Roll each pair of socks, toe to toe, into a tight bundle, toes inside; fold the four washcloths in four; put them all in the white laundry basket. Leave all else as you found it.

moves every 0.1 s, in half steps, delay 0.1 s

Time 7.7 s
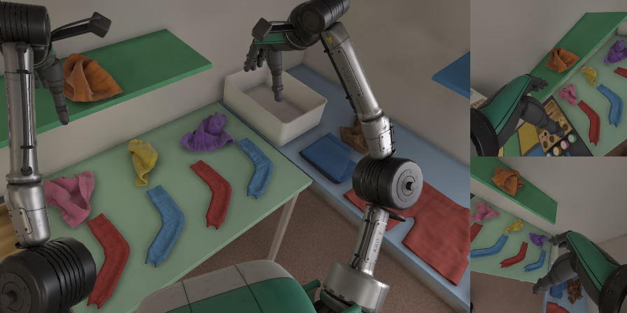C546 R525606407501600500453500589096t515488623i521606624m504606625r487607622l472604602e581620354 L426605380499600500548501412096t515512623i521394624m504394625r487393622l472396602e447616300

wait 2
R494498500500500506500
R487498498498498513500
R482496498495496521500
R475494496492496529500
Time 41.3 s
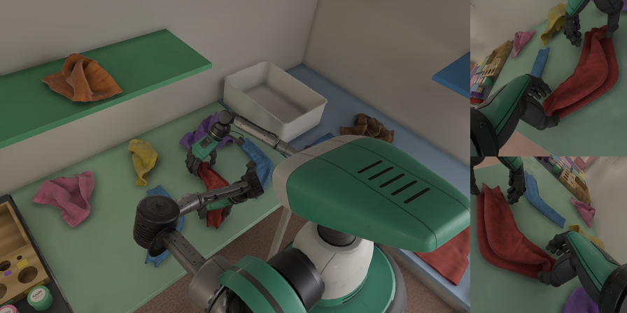C546 R493747466500600500419500441053t515513624i521581625m504581625r487582622l472584609e579700437 L505746419500600500597500477053t515487624i521419625m504419626r488419622l472416610e470672359

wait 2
Rt501497500i500503500m500503500r500503500l501501500 Lt500503500i500497500m500497500r500497500l500498500
hold
Rl500502500
Rt500499500 Lr500499500
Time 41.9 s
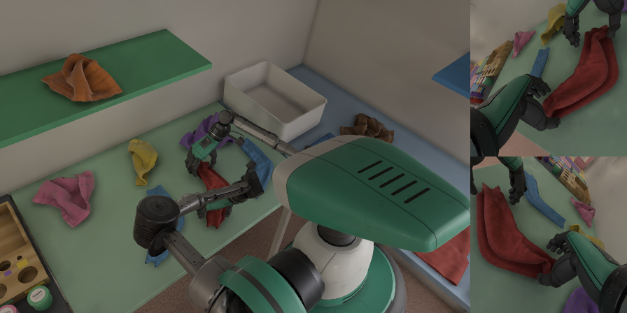C546 R493747466500600500419500441062t515508624i521585625m504586625r487586622l473588609e579700437 L505746419500600500597500477063t515492624i521414625m504414626r488414622l473411609e470672359

Rt500497500i500503500m500503500r500503500l500503499 Lt500503500i500497500m500497500r500497500l500497499
hold
hold
Lr500499500
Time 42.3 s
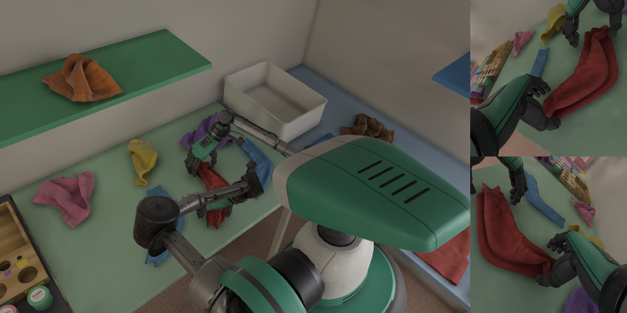C546 R493747466500600500419500441067t515506624i521588625m504588625r487589622l472590609e579700437 L505746419500600500597500477068t515494624i521412625m504411626r488411622l473409609e470672359

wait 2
Rt500497500i500503500m500503500r500503500l500502499 Lt500503500i500497500m500497500r500497500l500498499
hold
Rl500501500 Lm500498500
Rl500499501
Rl500499500
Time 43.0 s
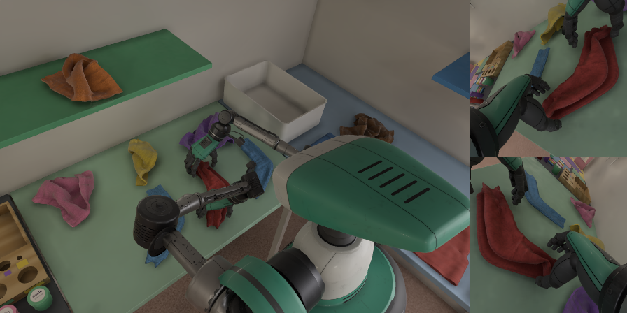C546 R493747466500600500419500441074t515503624i521591625m504592625r487592622l472593608e579700437 L505746419500600500597500477074t515498624i521408625m504408626r488408622l473410609e470672359

Rl500501500
hold
hold
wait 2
R501480499 L500484497500504500500e496484498
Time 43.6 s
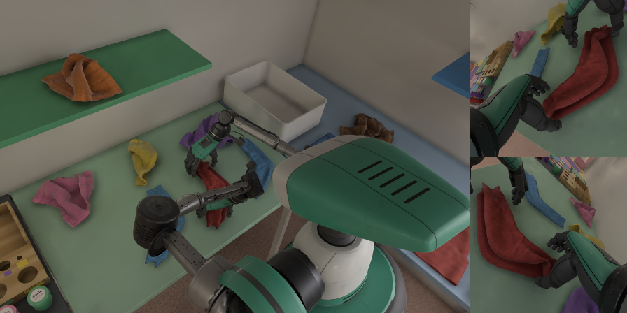C546 R493747466500600500419500441074t515502624i521592625m504592625r487593622l472594607e579700437 L505746419500600500597500477074t515498624i521408625m504408626r488408622l473410609e470672359

R504462499500502500500 L499468496500508500500e492474494
R510456499 L499462496500508500500
R517460498500504500500 L500468494500510500500t500499500i500501500r500501500l499498499
R526470495499506501500 L502478493501518501500m500501500
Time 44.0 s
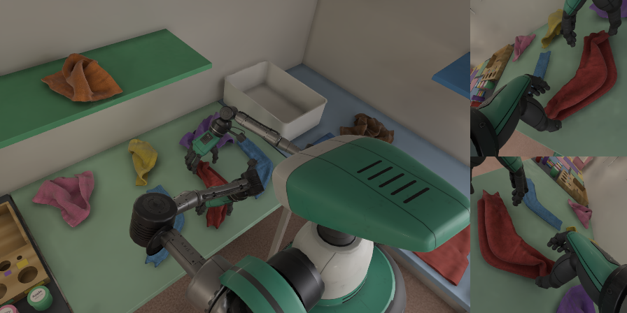C546 R494741466500600500419500442074t515502624i521592625m504592625r487593622l472594607e581699439 L504741419500600500596500473074t515498624i521408625m504408626r488408622l473410609e469668358

R537478496496508504500 L499484493501528501500t500498500i500503500m500503500r500502500l499499500
R544484494496510504500 L500490492501534501500t500495500m500501499r500502500
R548488493497510506500 L500492489501534501500t500498500m500502500r500502500l500499500
R551490490497510506500 L500494489501532501500t500496500i500503500r500502500e480480475
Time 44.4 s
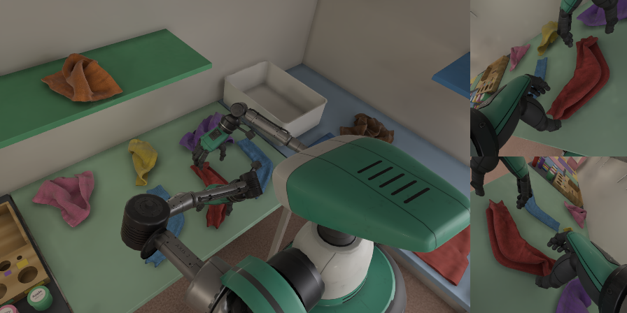C546 R501735466497600499415497447074t515502624i521592625m504592625r487593622l472594607e591702440 L505737417499600501590501456070t515496624i521411625m504410625r488410622l472410609e465664354

R553490492496510504500 L499496490501532501500t500490500i500506500m500504500r500503500l500502500e482480475
R551490493496510504500 L499496490501534501500t500499500i500501500m501500500
R551488493497510506500 L499496490501534501500t500494500i500504500m500503500r500503500l500502500
R553490492497510506500 L500496489501534501500t500503500i500501500m500503500
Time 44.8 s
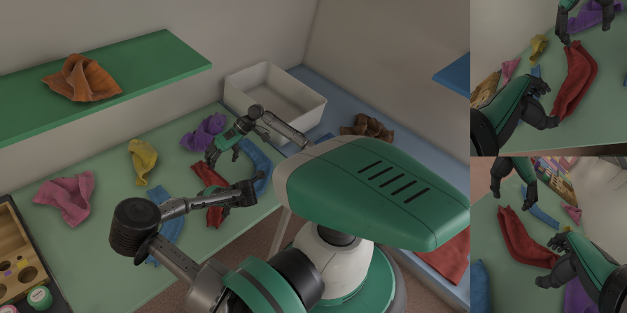C546 R511733464493600497412492454074t515502624i521592625m504592625r487593622l472594607e605706440 L505736415498600502576503435060t515488624i521415625m504412625r488413622l473412609e461661348

R553490492496510504500 L500496489501532501500t500501500i500502500m500503500r500503500l500502500
R551492490494510505500e564496489 L500498492501532501500t500501500m500503500
R550496489497510506500r500499500 L499498493501534501500t500499500i500501500r500502500l500502500
R550500483497510506500 L499500493501534501500t500496500i500502500m500501500e481488465
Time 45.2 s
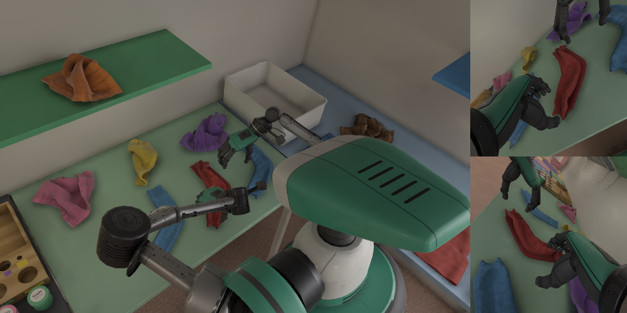C546 R522731462488599495409487461074t515502624i521592625m504592625r487593622l472594607e619707437 L505736413497600504557505418059t515490624i521416625m504415625r488416622l473414609e457659341

R550502478497510506500i500499500m500499500l500499500 L499504493503532500500t500498500m500502500r500502500l500501500
R550504475498510507500 L497506494501532499500t500495500i500503500l500501500
R549506473497510508500t500501500 L499504496501534499500t500499500i500501500m500502500r500502500l500502500
R549508471496510507500l501498501 L499506496501534499500t500497500i500502500l500501500e491494470
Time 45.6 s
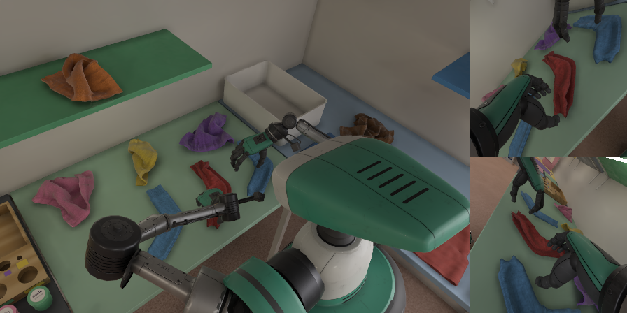C546 R533731458483598495407482468074t515502624i521591625m504591625r487592622l472593608e635706433 L504736412498600506535506407054t515487624i521418625m504417625r488417622l473415609e454658334

R549508471497510506500i500499500m500499500r500499500l501497501 L499508496503532500500t500501500i500501500m500502500r500502500l500501500
R549508471498512507500l500498501 L499506496503532500500r500501500
R549510471497510508500t500501500l500501500 L500510494501532499500t500501500i500501500m500502500r500502500l500502500
R548508472497510508500l500501500 L497506497501532499500r500501500l500501500
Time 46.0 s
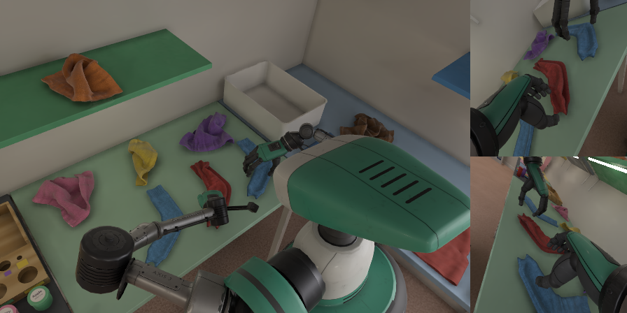C546 R544733452477597495406476476072t515503624i521590625m504590625r487591622l473590609e650700425 L504738411499600507511507401051t515486624i521420625m504419625r488419622l473417609e452657328

R548510472497510506500i500499500m500499500r500499500 L497506497503534500500r500502500l500502500e499484487
R549510471497510506500 L497506494501534501500t500495500i500502500m500501500l500501500
R548510472497510506500e532518426 L499506496500530500500t500499500i500501500
R530504483 L499502499500518500500t500495500i500503500m500502500
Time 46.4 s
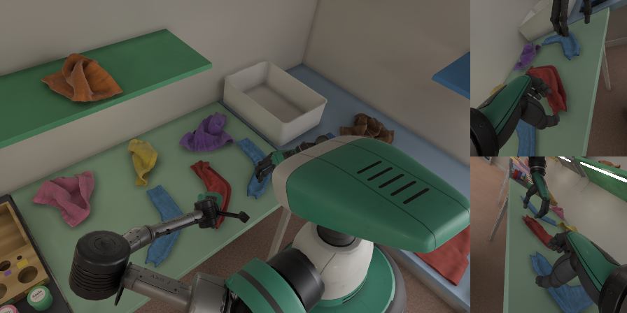C546 R554735446470595495406470484071t515504624i521589625m504590625r487590622l473591608e661701412 L504740410501600508486508401050t515485624i521421625m504421625r488421622l473419609e451654324

Lt500501500i501500500m500501500
Li500499500
Li500499500
R500500500500500500500 L500502500
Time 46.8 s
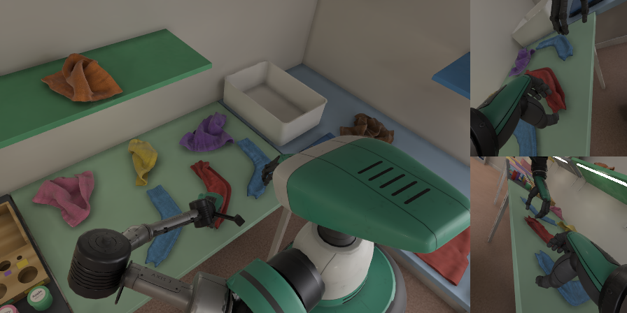C546 R558735444469595496406469487070t515504624i521589625m504589625r487590622l473591608e663702406 L504740410501600508478509403046t515484624i521422625m504422625r488421622l473419609e451652324

R501500499 L501508499
L501514501501500499500
L500518503
L500520503
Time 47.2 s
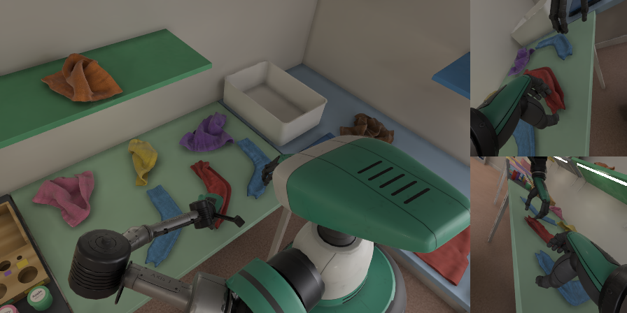C546 R558735444469595496406469487070t515504624i521589625m504589625r487590622l473591608e664702405 L504742410502600509478509403047t515484624i521422625m504422625r488421622l473419609e451654325

L501520501
L501520501
L501512501
hold
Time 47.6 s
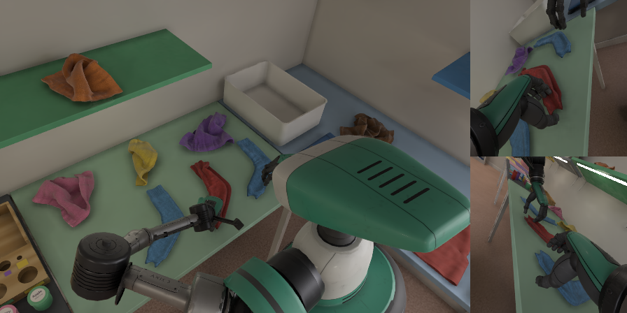C546 R558735444469595496406469487070t515504624i521589625m504589625r487590622l473591608e663702405 L504746410502600509478509403047t515484624i521422625m504422625r488421622l473419609e451658326

hold
hold
L499500499
L499502499
L500506500
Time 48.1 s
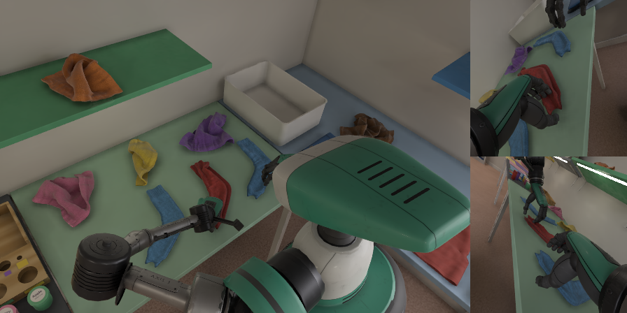C546 R558735444469595496406469487070t515504624i521589625m504589625r487590622l473591608e663702406 L504747410502600509478509403047t515484624i521422625m504422625r488421622l473419609e451659326

L500506500
L500506500
L500506500
L501506499
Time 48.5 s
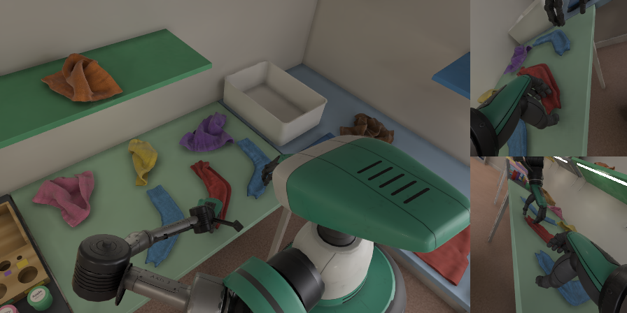C546 R558735444469595496406469487070t515504624i521589625m504589625r487590622l473591608e663702406 L504748410502600509478509403048t515484624i521422625m504422625r488421622l473419609e451660326

L501506499
L500506500
L500500500
hold
hold
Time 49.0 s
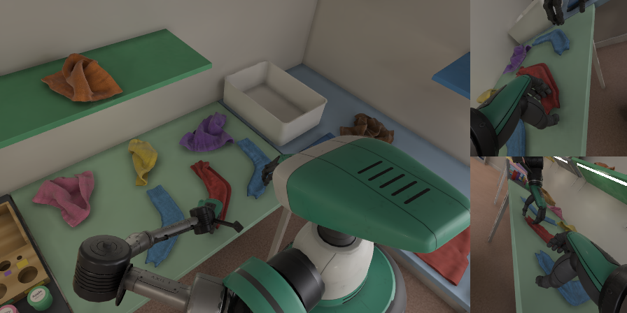C546 R558735444469595496406469487070t515504624i521589625m504589625r487590622l473591608e664702405 L504749410502600509478509403048t515485624i521422625m504422625r488421622l473419609e451661326

hold
hold
hold
L500500500494502500500
L500502500493502501500t500498500i500502500m500502500r500502500l500502500
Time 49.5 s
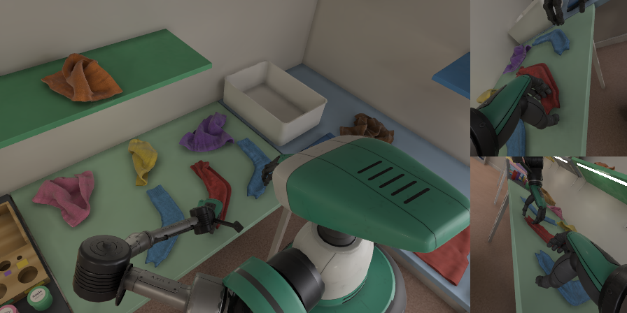C546 R558735444469595496406469487070t515504624i521589625m504589625r487590622l473591608e663702406 L504749410502600508478509403048t515484624i521422625m504422625r488421622l473419609e451661326

L500502503t500495500r500506500l500506500
L500500503t501488498i500506499m500503499l500506500
L501500504t501479496i500511499m500506499r500505500l500505500
L501500504t502479495i500512498m500507499r500504500l500504500
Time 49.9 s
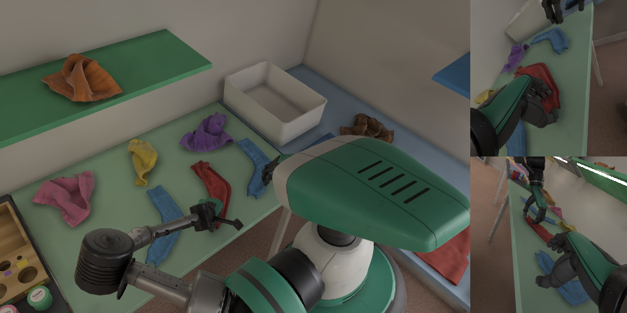C546 R558735444469595496406469487070t515504624i521589625m504589625r487590622l473591608e663702406 L504749411502600506477506403036t516477624i521426625m504425625r488427622l472425609e452659328

L501500504501500499500t501481495i499512498m500508499r500505500l500504500
L501500504t499511503i500498501m500502501r500501500l500501500
L501500504t499511504i500497502m500499501r500505500l500505500
L501498504t499506503i500499501m500500501r500505500l500506500
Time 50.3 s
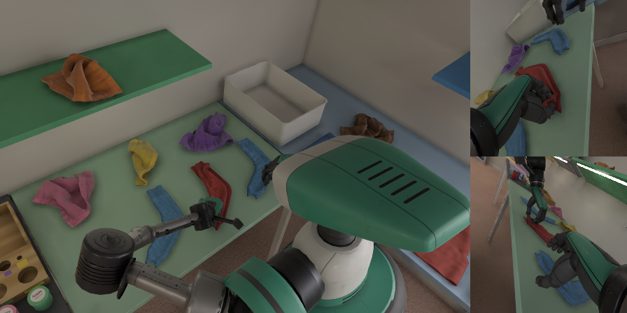C546 R558735444469595496406469487070t515504624i521589625m504589625r487590622l473591608e663702406 L504749412502600506477507403017t516465622i521434624m504431625r488431622l472428609e452659329

L501498504503500500500t500496500i500503500m500501500l500505500
L501500504t500493498i500504499m500502499r500503500l500503500
L501500504t501489497i500506499m500504499r500502500l500502500
L501498504501500499500t500493498r500502500l500502500
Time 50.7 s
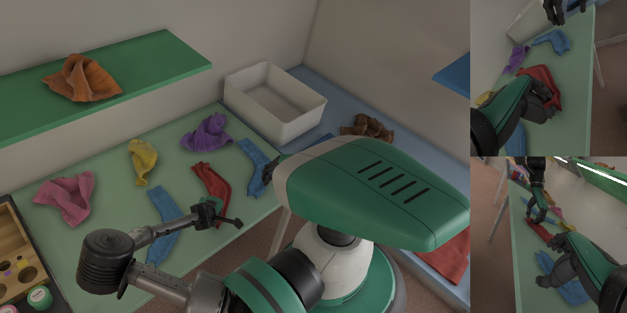C546 R558735444469595496406469487070t515504624i521589625m504589625r487590622l473591608e663702406 L505749413502600508477508403015t516464622i521436624m504433624r488436622l472434609e452660329

Lt500498500i500502500m500501501
Lt500502501m500500501r500502500l500502500
L500500500t500504502r500502500l500502500
Lt500504501i500499500r500502500l500502500
Lt500504501r500502500
Li500499501l500501500
L500500500t500503501i500499501
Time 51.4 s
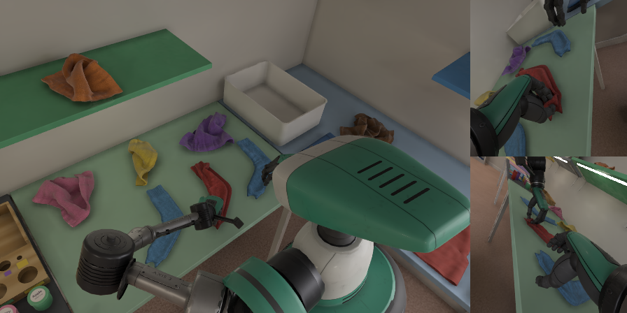C546 R558735444469595496406469487070t515504624i521589625m504589625r487590622l473591608e663702406 L505749413503600508477509403012t516464623i521439624m504435625r488440622l472438609e452660329

hold
Li500499500
L500502500
hold
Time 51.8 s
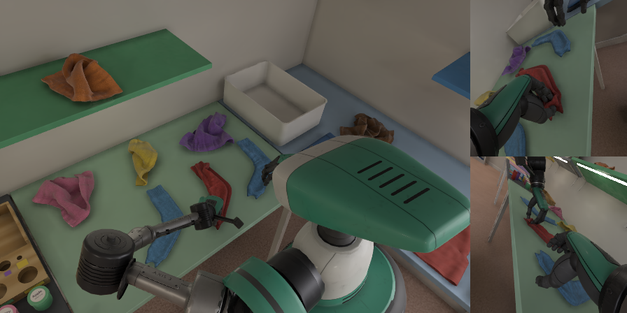C546 R558735444469595496406469487070t515504624i521589625m504589625r487590622l473591608e663702406 L505749413503600508477509403015t516467624i521438625m504435625r488440622l472438609e452660329

L500502500t500501500
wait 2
L503502494
L506502489500498500500
L509502486
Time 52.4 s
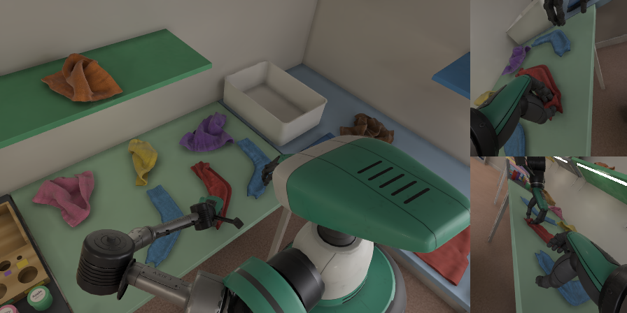C546 R558735444469595496406469487070t515504624i521589625m504589625r487590622l473591608e664702405 L505749413503600508477509403015t515467624i521438625m504435625r488440622l472438609e452661329

L508504485499498501500
L508504485
L509502483500498500500
L509504483
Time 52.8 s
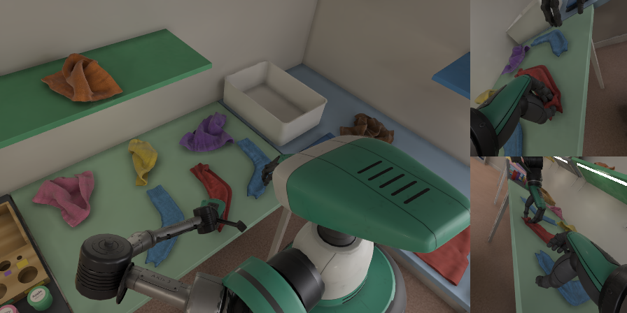C546 R558735444469595496406469487070t515504624i521589625m504589625r487590622l473591608e663702406 L507749410502600508478508403015t516467623i521438625m504435625r488440622l472438609e451662327

L508504485500498500500
L509504483497498500500
L510504485497498500500
L508504485
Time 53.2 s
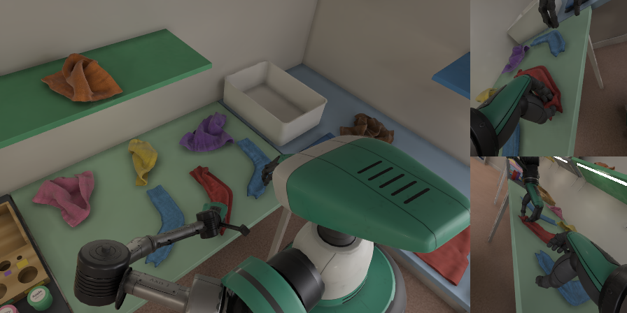C546 R558735444469595496406469487070t515504624i521589625m504589625r487590622l473591608e663702406 L509749407502600508480508402015t515466623i521437625m504435625r488440622l472438609e450664325

L509502483500498500500
L509504483
L508504485
L508504485497498500500
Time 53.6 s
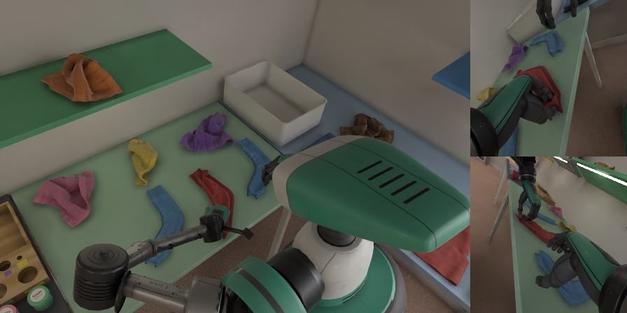C546 R558735444469595496406469487070t515504624i521589625m504589625r487590622l473591608e663702406 L510749404502600508481509402015t515466623i521437625m504435625r488440622l472438609e450665324

L509504483
L509502483499498501500
L509504483
L508504485500498500500
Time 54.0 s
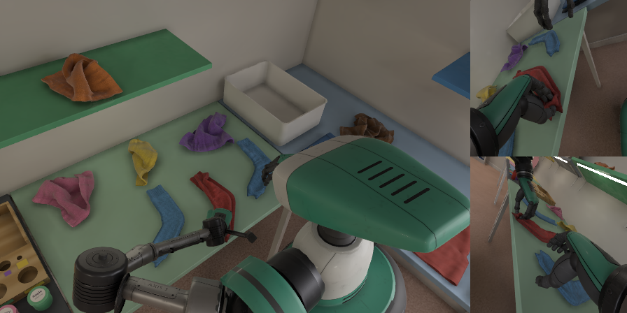C546 R558735444469595495406469487070t515504624i521589625m504589625r487590622l473591608e663702406 L512749401501600508482508402015t515467623i521437625m504435625r488440622l472438609e450666322

L509504483499498499500
L508504485
L508502485499498501500
L509502483
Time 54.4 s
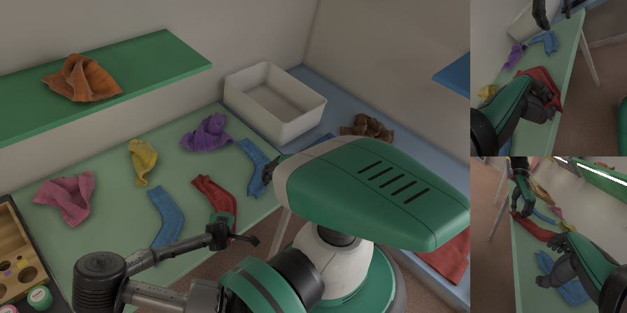C546 R558735444469595496406469487070t515504624i521589625m504589625r487590622l473591608e663702406 L514749398501600508483508402015t515467623i521437625m504435625r488440622l472438609e449668321

L510504485499498499500
L510504485499498499500
L508502485
L508502485499498501500
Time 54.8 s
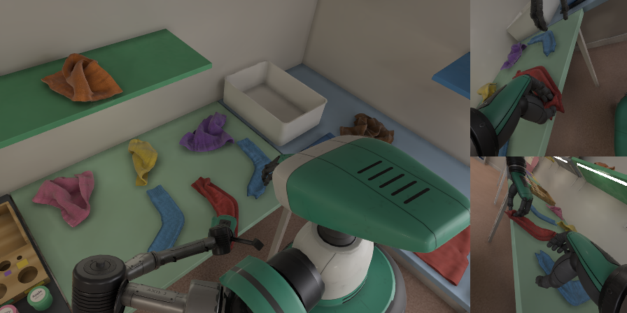C546 R558735444469595496406469487070t515504624i521589625m504589625r487590622l473591608e663702406 L516749395501600508485508401016t515467624i521437625m504435625r488440622l472438609e449669320

L508504485
L506504489
hold
L500502497499498499500
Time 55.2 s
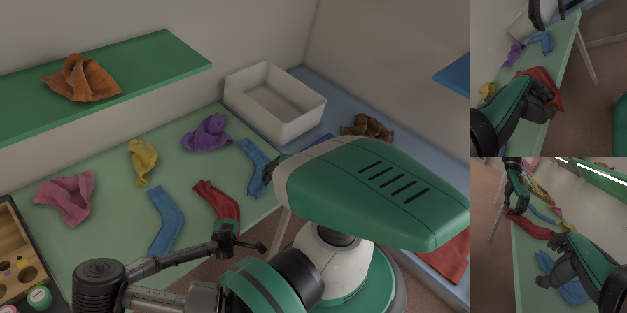C546 R558735444469595496406469487070t515504624i521589625m504589625r487590622l473591608e663702406 L517750393501600507486507401016t515467624i521437625m504435625r488440622l472438609e449670319

hold
L500500500500500500500
L500498500
L499498499497500500500
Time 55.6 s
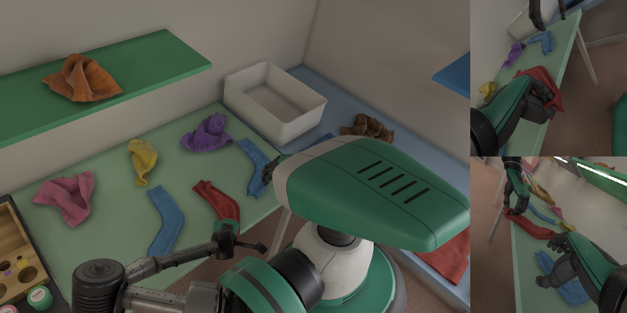C546 R558735444469595496406469487070t515504624i521589625m504589625r487590622l473591608e664702405 L517749393501600508486508401016t515467624i521437625m504435625r488440622l472438609e449670319

L500498497t500502501i500499501m500499501r500498500l500499500
L499498496t500504501i500498501r500495500l500496500
L500498494t500508500i500493500m500495500r500491500l500491500
L500500494t500503500i500498500m500501500r500495500l501495500
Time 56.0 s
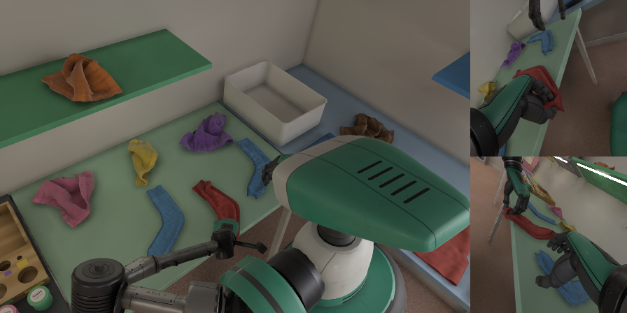C546 R558735444469595495406469487070t515504624i521589625m504589625r487590622l473591608e663702406 L517749392501600506486506401020t515470624i521436626m504434626r488437622l472436609e449670319

L500500494t500506500i500494500m500495500r500493500l501492500
L497500494t500502500i500499500m500499500r500497500l500497500
L497500494t500507500i500493500m500492500r500493500l500492500
L499500496t500501500i500499500m500497500r500499500l500499500
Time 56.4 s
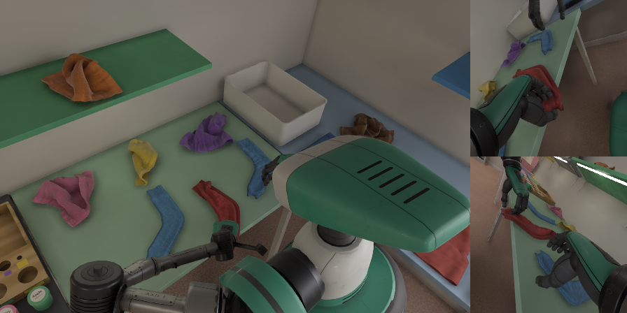C546 R558735444469595495406469487070t515504624i521589625m504589625r487590622l473591608e663702406 L517749391501600506486506401030t515475624i521431626m504430625r488430622l472428609e449670317

L500500494t500506500i500494500m500492500r500494500l500494500
L500500494t500502500i500499500m500496500r500498500l500499500
L500500494t500507500i500493499m500491499r500493500l500493500
L499500493t500502500i500499500m500497500r500499500l500499500
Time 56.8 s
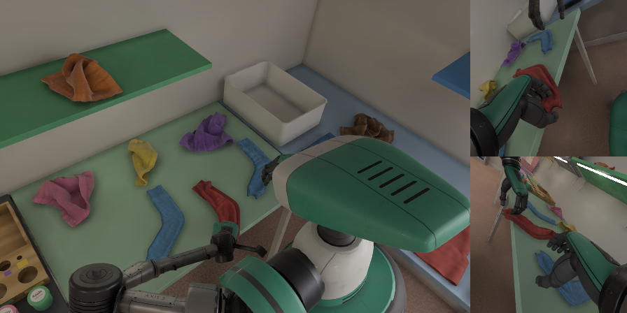C546 R558735444469595496406469487070t515504624i521589625m504589625r487590622l473591608e663702406 L517749390501600506486506401041t515480624i521426626m504423625r488425622l472423609e449670316

Lt500507500i500494500m500494500r500494500l500494500
L499500496501500499500t500503500i500498500m500501500r500498500l500498500
L499502496509500497500t500505500i500495500m500499500r500495500l500495500
L499506496519500496500t500502500i500498500r500498500l500498500
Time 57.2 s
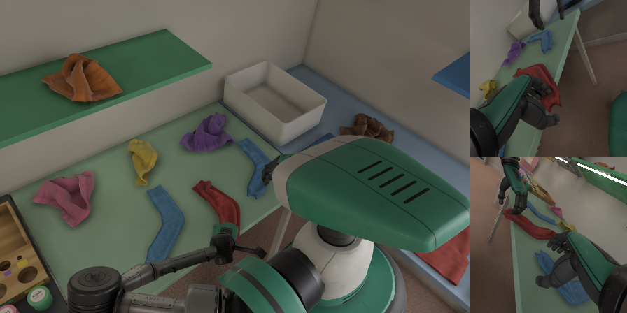C546 R558735444469595495406469487070t515504624i521589625m504589625r487590622l473591608e664702405 L516749389501600508486508401051t515486624i521421625m504419625r488420622l472418609e448670315

L500508494524500497500t500503500i500497500m500498500r500497500l500497500
L500508494526500495500
L499508496526500495500t500502500i500498500r500498500
L499510496526498495500
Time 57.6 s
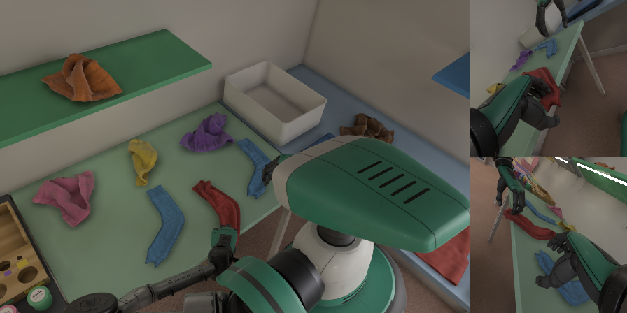C546 R558735444469595495406469487070t515504624i521589625m504589625r487590622l473591608e663702405 L516751388504597524487525404056t515489624i521418625m504417625r488417622l472415609e449677305

L499510499528498495500
L500510500531500495500e513532461
L500510500531500495500e514530465
L500510500531500495500
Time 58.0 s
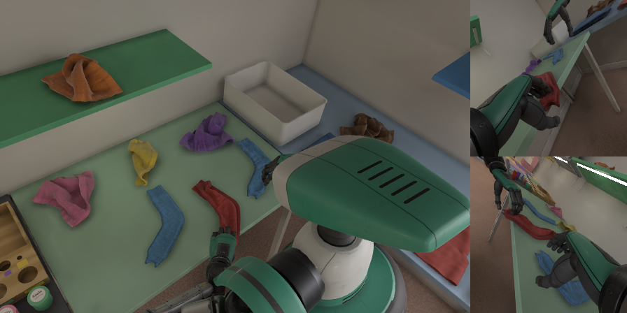C546 R558735444469595495406469487070t515504624i521589625m504589625r487590622l473591608e663702405 L516753389507590544488545411057t515489624i521417625m504417625r488416622l472415609e451685295

L500510500531500495500
L499510501531500495500
L500506500521500496500
hold
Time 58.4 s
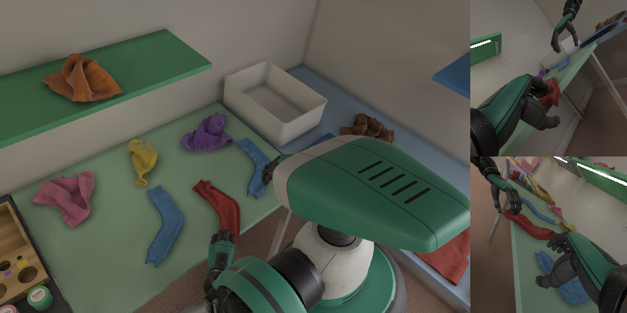C546 R558735444469595496406469487070t515504624i521589625m504589625r487590622l473591608e663702405 L516755389509578562490563423057t515489624i521417625m504417625r488416622l472415609e455692290

L501498501
hold
hold
hold
L500502500510500499500
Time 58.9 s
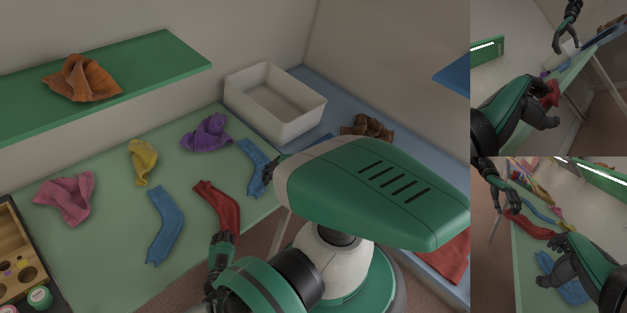C546 R558735444469595496406469487070t515504624i521589625m504589625r487590622l473591608e663702405 L517755389509577563490564424057t515489624i521417625m504417625r488416622l472415609e455693289

L500506500520500498500
L500508500523500498500
L500506500523500498500
L500506500524500497500
